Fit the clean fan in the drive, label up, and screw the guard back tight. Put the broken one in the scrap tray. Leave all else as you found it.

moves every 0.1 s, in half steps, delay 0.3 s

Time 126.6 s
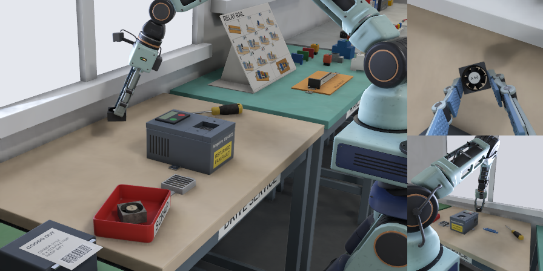C521 R449620614460591496490500599049e556523612

R579458456500524496500
R586476452498526496500
R591488448499528498500
R592496447502530499500
R594500446501530497500
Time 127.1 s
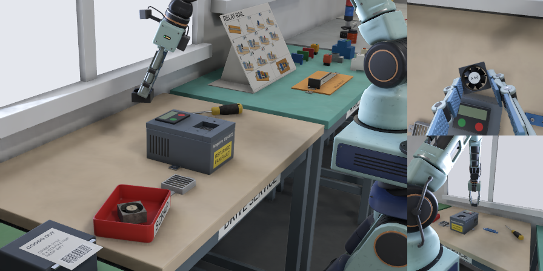C521 R468604602461592504511500599049e572501597

R592502447499528498500
R591504450500528500500
R579510456500524500500
R562518463500520500500
R540528477500514500500
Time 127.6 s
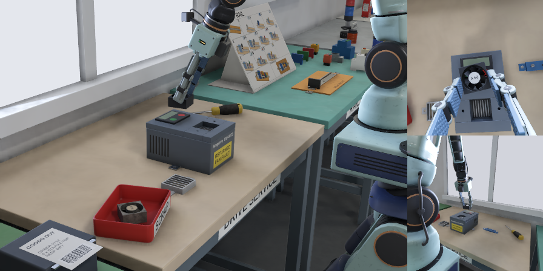C521 R494603588463592515538500593049e589488575

R523534487
R508532494499502498500
R501524497
R500512500
R500504500
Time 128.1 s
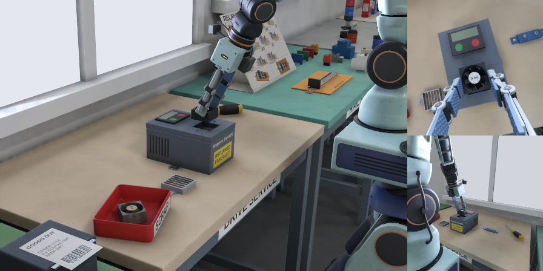C521 R507610580465591520550500587049e597485567

hold
hold
R503500497
R508500494
R506500495
hold
